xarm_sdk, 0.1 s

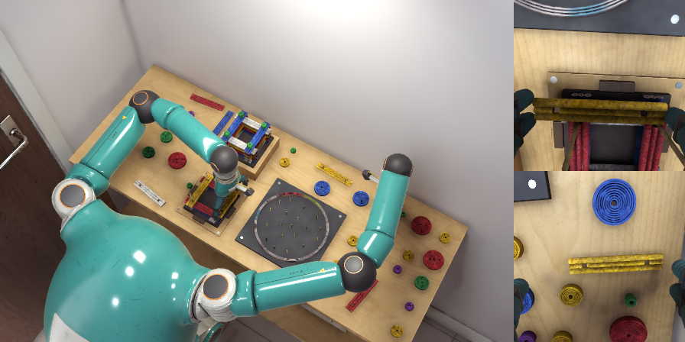R 590 -438 69, 1 0 -100, 100 -1 1, 126, tips 0 -74 146, 12 72 147, -12 73 146. L 380 -50 55, 0 1 -100, -100 -1 0, 118, tips 0 68 146, 12 -66 147, -12 -66 147. Base. Camera -192 -554 1612, 39 27 -88, 54 -84 -2
right.set_servo_cartesian([589.7, -438.4, 69.0, 179.7, -0.2, 89.6])
right.set_gripper_position(850)
right.move_thumb(0.0, -74.1, 145.9)
right.move_index(11.5, 72.4, 146.6)
right.move_middle(-11.5, 72.7, 146.5)
left.set_servo_cartesian([380.4, -50.0, 54.6, -179.9, 0.3, -89.6])
left.set_gripper_position(793)
left.move_thumb(0.0, 68.5, 145.9)
left.move_index(11.5, -66.3, 147.0)
left.move_middle(-11.5, -66.1, 146.8)
base.move(0.0, 0.0, 0.0)

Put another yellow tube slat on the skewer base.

right.move_thumb(0.0, -74.8, 145.3)
right.move_index(11.5, 73.0, 146.8)
right.move_middle(-11.5, 72.2, 146.4)
left.set_servo_cartesian([380.5, -50.0, 54.5, -179.8, 0.3, -89.6])
left.set_gripper_position(678)
left.move_thumb(0.0, 58.4, 148.5)
left.move_index(11.5, -60.3, 149.0)
left.move_middle(-11.5, -59.3, 148.7)
base.move(0.0, -0.1, 0.0)
